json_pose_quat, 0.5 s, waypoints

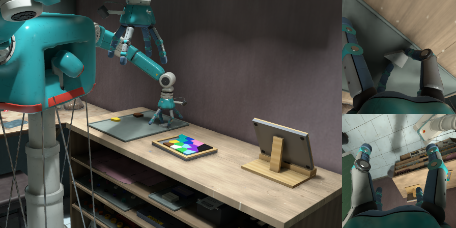R 522 -294 504, 0 0 -100, 0 100 0, 126, tips 0 -73 123, 72 0 123, 0 72 123, -72 0 123. L 250 636 30, 1 0 -100, 85 -53 1, 39, tips 0 26 123, 96 0 109, 0 -27 124, -94 0 110. Base. Camera 984 -1274 676, -33 90 -28, 93 36 5
{"right": {"position": [0.522, -0.294, 0.504], "rotation": [0.001, 0.000, -1.000, 0.000], "gripper": 0.126, "thumb": [0.000, -0.073, 0.123], "index": [0.072, 0.000, 0.123], "middle": [0.000, 0.072, 0.123], "ring": [-0.072, 0.000, 0.123]}, "left": {"position": [0.250, 0.636, 0.030], "rotation": [0.002, 0.874, 0.486, 0.002], "gripper": 0.039, "thumb": [0.000, 0.026, 0.123], "index": [0.096, 0.000, 0.109], "middle": [0.000, -0.027, 0.124], "ring": [-0.094, 0.000, 0.110]}, "base": [0.000, 0.000, 0.000]}

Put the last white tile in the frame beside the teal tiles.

{"right": {"position": [0.523, -0.294, 0.504]}, "left": {"position": [0.250, 0.636, 0.022], "gripper": 0.017, "thumb": [0.000, 0.018, 0.122], "index": [0.095, 0.000, 0.109], "middle": [0.000, -0.016, 0.121], "ring": [-0.096, 0.000, 0.109]}, "base": [0.001, 0.000, -0.001]}
